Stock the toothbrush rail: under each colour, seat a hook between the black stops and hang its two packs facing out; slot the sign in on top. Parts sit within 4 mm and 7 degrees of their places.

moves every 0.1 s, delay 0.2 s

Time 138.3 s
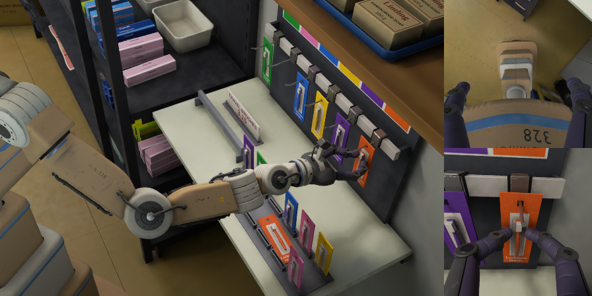C547 R580724453589520542543500410015t500485646i500517647e464708404 L383671514500600500589500455126t500575646i500426647e318601502

hold
R497498499
hold
R497498499
hold
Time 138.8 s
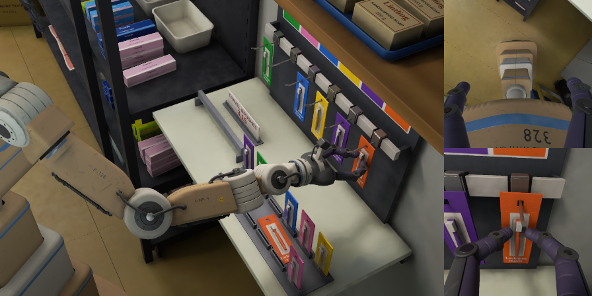C547 R580724453589520542543500410015t500485646i500517647e464708403 L383671514500600500589500455126t500575646i500426647e318601502

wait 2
R498499499t500503499i500495498
Rt500501500i500498500
Rt500499500i500501500
Rt500497500i500503500
Rt500495500i500505500
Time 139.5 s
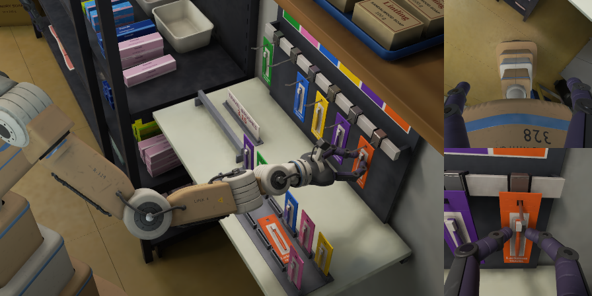C547 R580724453589520542543500410016t500485646i500517647e464708403 L383671514500600500589500455126t500575646i500426647e318601502

Rt500493499i500506499
Rt500495500i500503500
hold
hold
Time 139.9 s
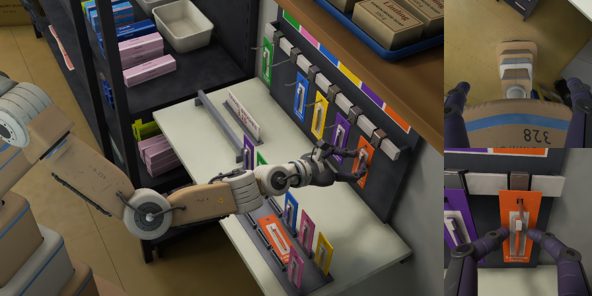C547 R580725453589520542543500410025t500480646i500521647e464708403 L383671514500600500589500455126t500575646i500426647e318601502

hold
Rt500501500
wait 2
R493498497
R486499494e493502488
R476500489
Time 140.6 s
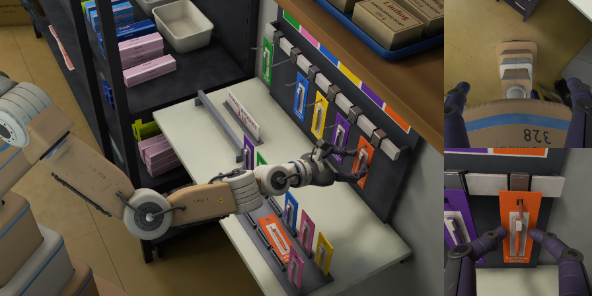C547 R579724453589520542543500410028t500478646i500522647e464708403 L383671514500600500589500455126t500575646i500426647e318601502

R467501484
R459506481500499499500
R456510481
R454515482501499499500
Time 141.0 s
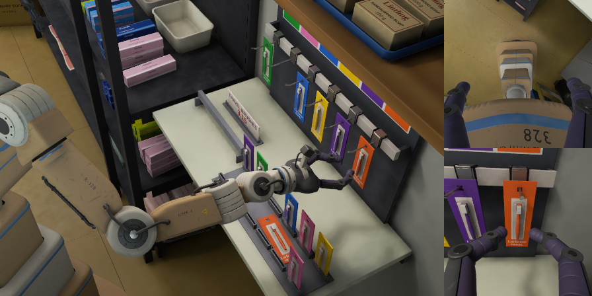C547 R569726448589520542543500410028t500478646i500522647e457711395 L383671514500600500589500455126t500575646i500426647e318601503

R454517484501499499500
R454518485501498499500e459509482
R454520485e459506484
R457524486500498499500e461506489
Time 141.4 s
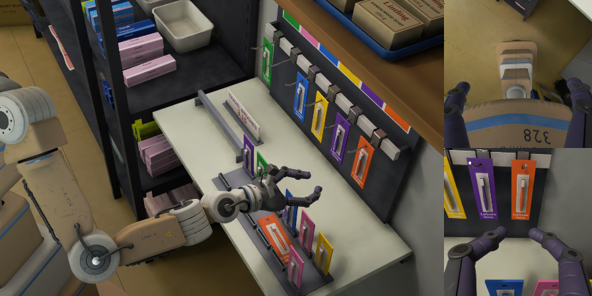C547 R550733441588519543544500410028t500478646i500522647e440717385 L383671514500600500589500455126t500575646i500426647e318601503

R462527488e465508495
R475531493501499499500e478509503
R487533498501499499500e491510509
R497526501e500508511
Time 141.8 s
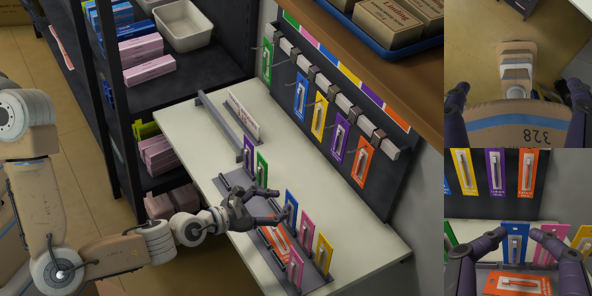C547 R534743435587518545546500411028t500478646i500522647e423720380 L383671514500600500589500455126t500575646i500426647e318601502

R501517502e504505508
R501507501
hold
hold
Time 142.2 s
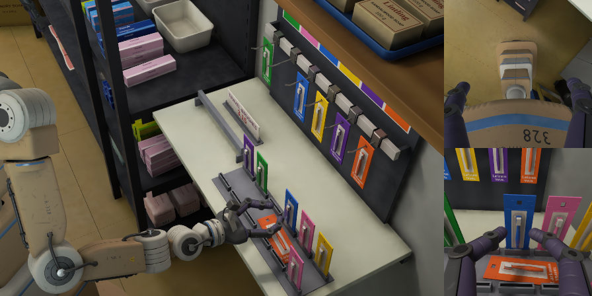C547 R533754436587517546547500411028t500478646i500522647e421723384 L383671514500600500589500455126t500575646i500426647e319601502

hold
hold
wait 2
R500498500
hold
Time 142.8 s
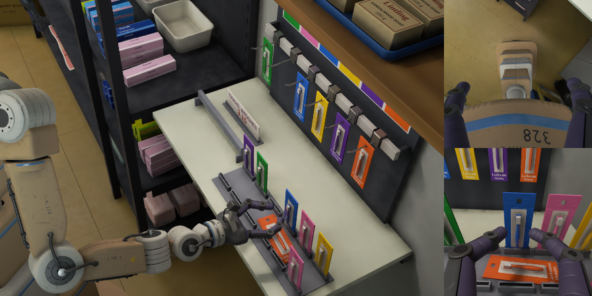C547 R533754436587517546547500411028t500478646i500522647e421723384 L383671514500600500589500455126t500575646i500426647e319601502

hold
hold
R503500502
R507502504
R510503506
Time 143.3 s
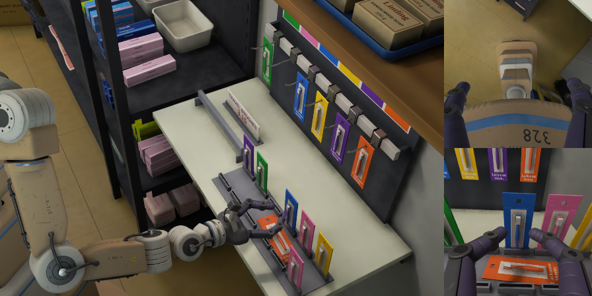C547 R533754436587517546547500411028t500478646i500522647e422723384 L383671514500600500589500455126t500575646i500426647e319601502

R511503506
R510501505
R508499504499501500500
hold
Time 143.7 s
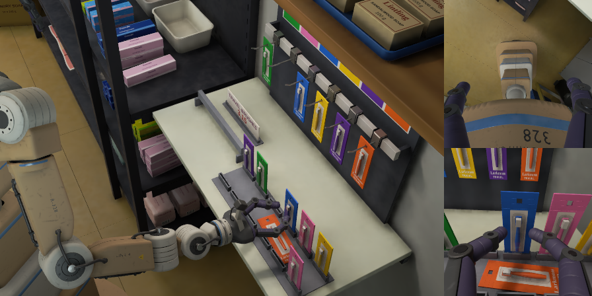C547 R538756438587517546547500412028t500478646i500522647e426724387 L383671514500600500589500455126t500575646i500426647e319601502

R500497500500500500500
hold
Rt500506500i500494500
hold
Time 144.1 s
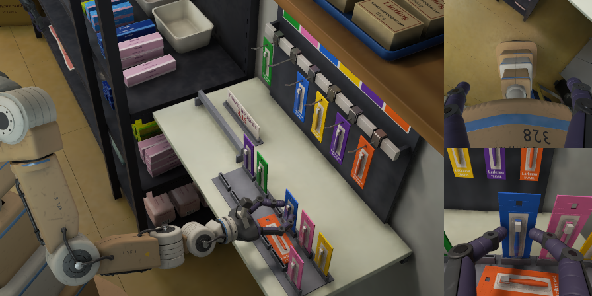C547 R540756439587518545546500411028t500478646i500522647e428725389 L383671514500600500589500455126t500575646i500426647e318601502

Rt500506499i500494499
Rt500506499i500493499
Rt500503500
Rt500503499i500495498
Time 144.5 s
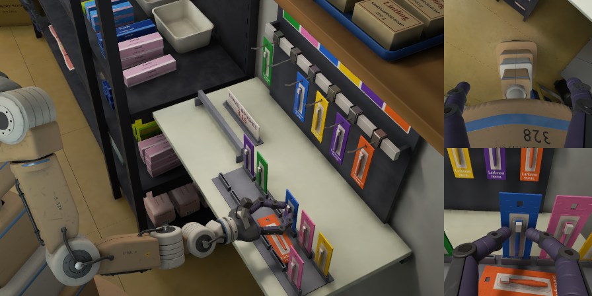C547 R540756439587518545546500411018t500483646i500517647e428724389 L383671514500600500589500455126t500575646i500426647e318601502

Rt500503498i500494497
Rt500505498i500493498
hold
hold
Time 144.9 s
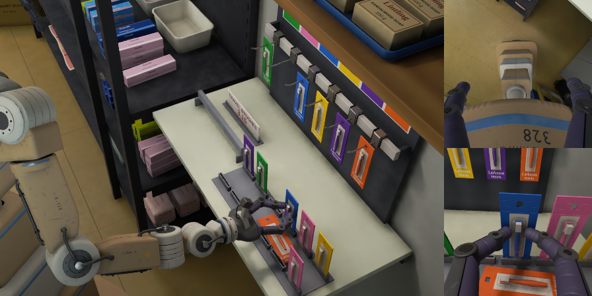C547 R540756439587518545546500411016t500484646i500516647e428724389 L383671514500600500589500455126t500575646i500426647e318601502

R498493500
R498486500
R500477500
R502469501
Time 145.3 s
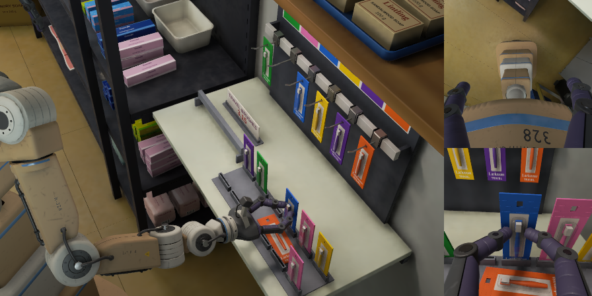C547 R540754440587518546546500411015t500484646i500516647e428724388 L383671514500600500589500455126t500575646i500426647e318601502

R504460503
R507453504
R508448506e517484489
R508447508e520483490
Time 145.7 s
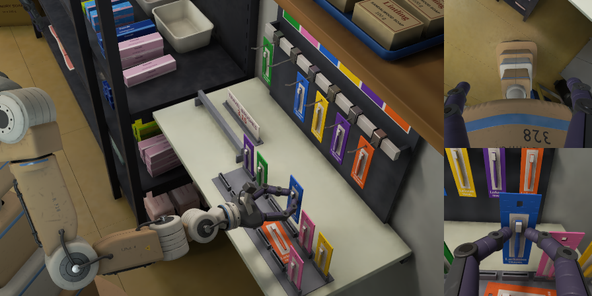C547 R542741440587518545546500411015t500484646i500516647e429722385 L383671514500600500589500455126t500575646i500426647e318601502

R503454517e519489497
R496462529500500500500e518496506
R489474540e515504515
R483488545500501500500e510512522
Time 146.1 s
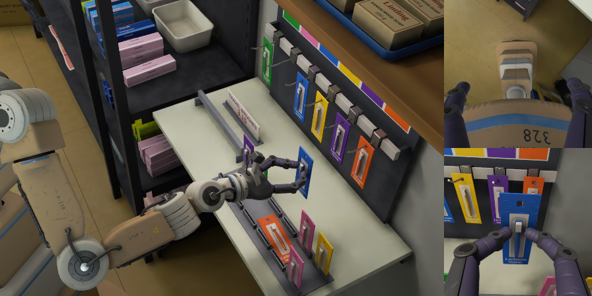C547 R544722446587518545546500411015t500484646i500516647e436716381 L383671514500600500589500455126t500575646i500426647e318601502

R480497548
R479499549500500501500
R479499549500500501500
R480499549
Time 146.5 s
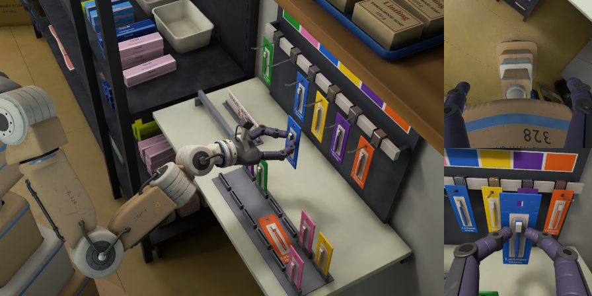C547 R538718465588518544545500411015t500484646i500516647e440720389 L383671514500600500589500455126t500575646i500426647e318601502

R482502549
R485505547500500501500e501513546
R491508541e502508540
R497511533e502504534
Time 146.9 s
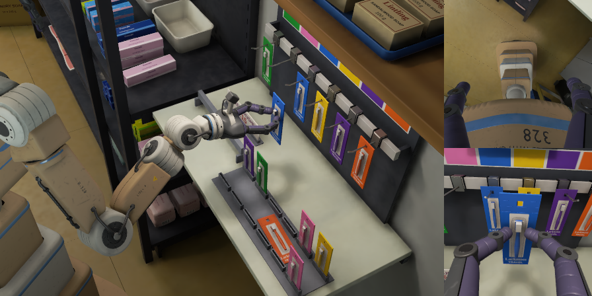C547 R531719486588520544545500411015t500484646i500516647e441728407 L383671514500600500589500455126t500575646i500426647e318601502

R500510523e501502524
R501507514e501500515
R500503506e502499507
R499500501500500500500
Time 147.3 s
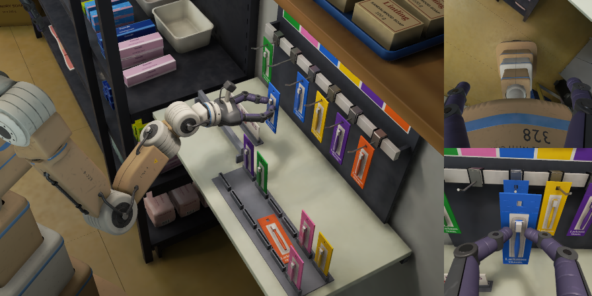C547 R531723499588520544545500411015t500484646i500516647e441731421 L383671514500600500589500455126t500575646i500426647e318601502

hold
hold
R501496501499501499500
R504494503498502499500
R507493505498502499500
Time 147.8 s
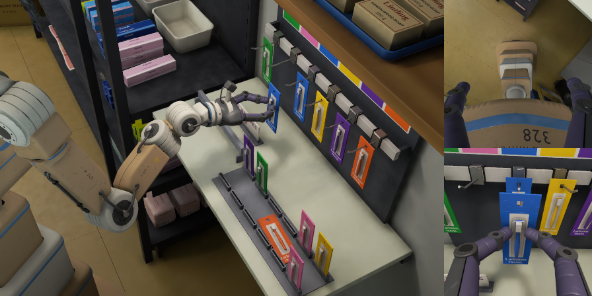C547 R531724500587520544545500411015t500484646i500516647e441731422 L383671514500600500589500455126t500575646i500426647e318601502

R509494505
R509495504
R508497504
R506497504
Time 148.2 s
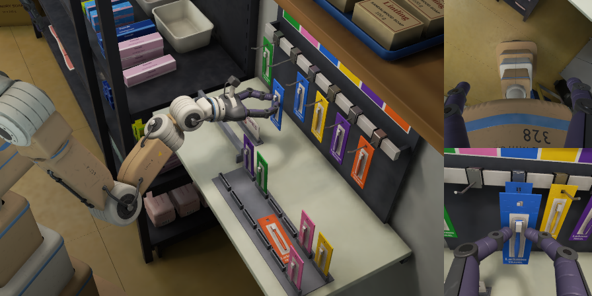C547 R534723502589520542543498410015t500484646i500516647e443730426 L383671514500600500589500455126t500575646i500426647e318601502

R505498503
R505499503
R506500503
R506501503
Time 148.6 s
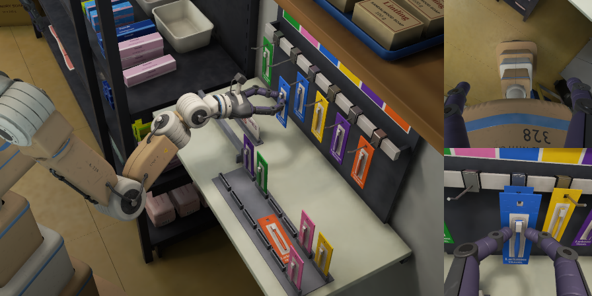C547 R538722503589520541543498410015t500484646i500516647e445729429 L383671514500600500589500455126t500575646i500426647e318601502

R505502503
R507500505
R509498506
R509499505
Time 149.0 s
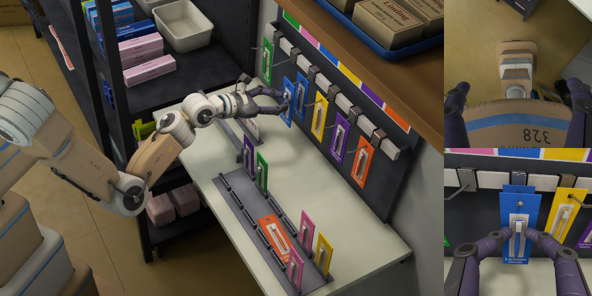C547 R541724505589520541543498410015t500484646i500516647e447728431 L383671514500600500589500455126t500575646i500426647e318601502

R507499503
R502499501
R499498500
hold
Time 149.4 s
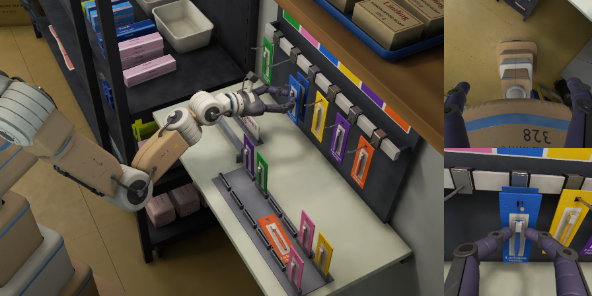C547 R545724507589520541543498410015t500484646i500516647e449726434 L383671514500600500589500455126t500575646i500426647e318601502

hold
hold
hold
R499499500
Rt500503499i500494498
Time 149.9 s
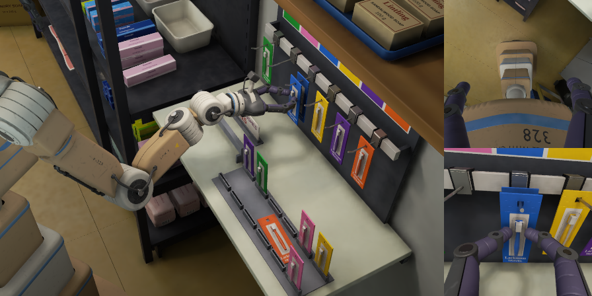C547 R545724507589520542543498410015t500484646i500516647e449726434 L383671514500600500589500455126t500575646i500426647e318601502

R499500500t500501500i500498500
Rt500499500i500501500
Rt500497500i500503500
Rt500495500i500505500
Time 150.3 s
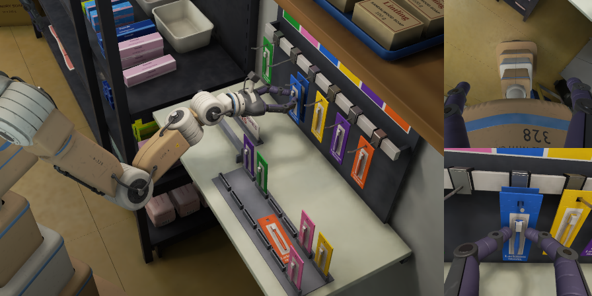C547 R546724507589520542543498410016t500484646i500516648e449726434 L383671514500600500589500455126t500575646i500426647e318601502

Rt500493499i500506499
R498497499t500496499i500504499
Rt500498500
hold
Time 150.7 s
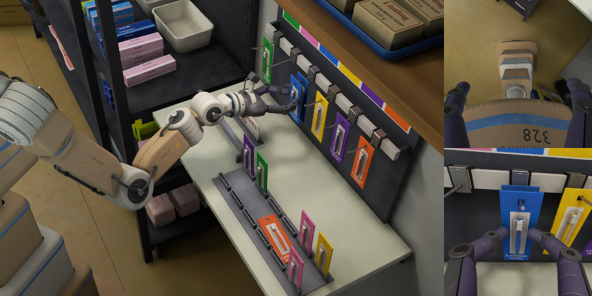C547 R546725507589520542543498410027t500478646i500521647e449726434 L383671514500600500589500455126t500575646i500426647e318601502

hold
hold
hold
R494498497
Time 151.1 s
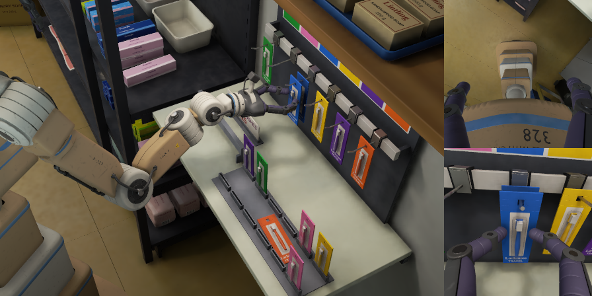C547 R546725507589520542543498410029t500477646i500522647e449726434 L383671514500600500589500455126t500575646i500426647e318601502

R488499493
R479502485e491507482
R472504477e485510473
R469509469501500500500e480510465
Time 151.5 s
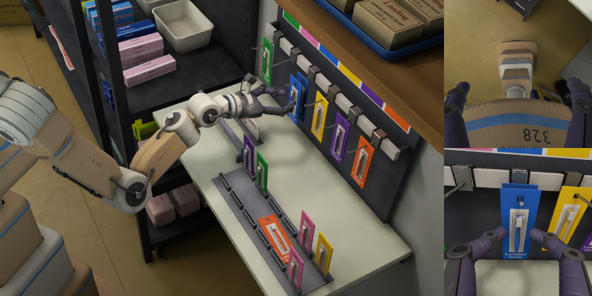C547 R543725505589520542543498410029t500477646i500522647e448727433 L383671514500600500589500455126t500575646i500426647e318601502

R471513463501499499500e477508459
R473515459501499499500e476505455
R474517458501499499500e475501454
R475517458501499499500e474497456
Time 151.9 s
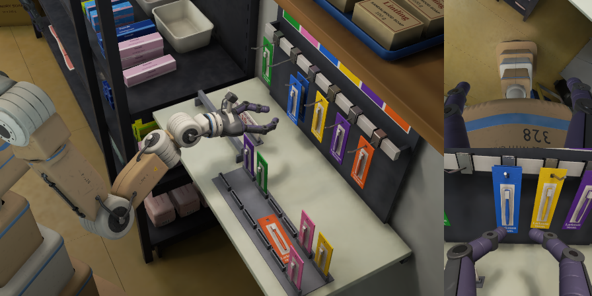C547 R531730492588520543544498410029t500477646i500522647e440731418 L383671514500600500589500455126t500575646i500426647e318601502

R475517459501499499500e473493458
R476521460501499499500e473491462
R480524465e477491470
R488530475501500499500
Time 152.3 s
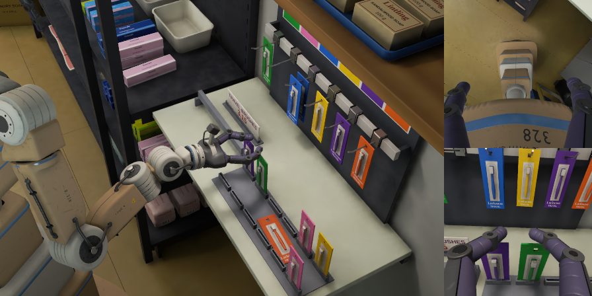C547 R520738475588518545545499411029t500477646i500522647e428730399 L383671514500600500589500455126t500575646i500426647e318601502

R496532486
R501526495
R502516499
R501506501
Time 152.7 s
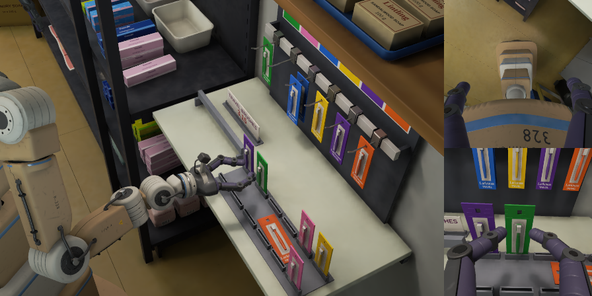C547 R517751466588517545546500411029t500477646i500522647e421728391 L383671514500600500589500455126t500575646i500426647e319601502

hold
hold
hold
R503501501
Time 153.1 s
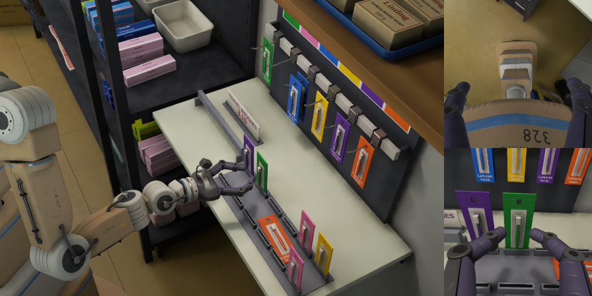C547 R517754466588517545546500411029t500477646i500522647e421729393 L383671514500600500589500455126t500575646i500426647e319601502

R508503504
R511503506500499501500
R511502506
R510500505
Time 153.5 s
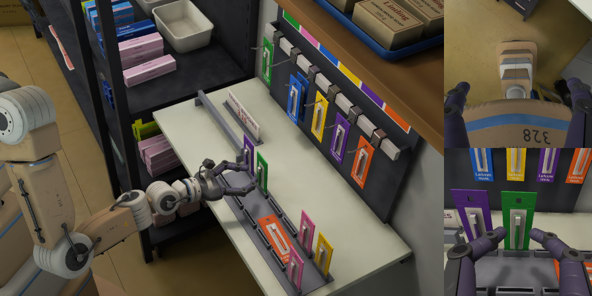C547 R520755468588517545546500411029t500477646i500522647e422729394 L383671514500600500589500455126t500575646i500426647e319601502

R507498504
R503498502
R500498501
hold
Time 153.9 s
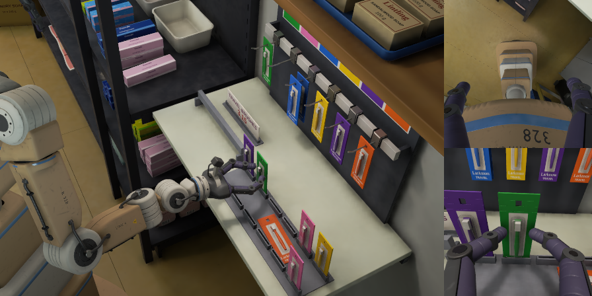C547 R524756470587518546546500411029t500477646i500522647e426730397 L383671514500600500589500455126t500575646i500426647e318601502

Rt500506500i500495500
hold
Rt500506500i500495500
Rt500506500i500495500
Rt500506500i500495500
